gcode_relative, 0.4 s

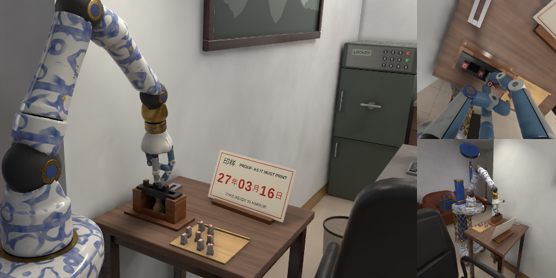R 492 -29 132, 15 3 -99, -12 -99 -5, 24, tips 0 29 102, 13 7 150, -13 8 150. Base. Camera -551 -672 608, 87 41 -28, 43 -90 3

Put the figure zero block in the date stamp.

G91 G1 X-1.6 Y-0.6 Z-7.9 A0.0 B0.0 C0.0 S8.3
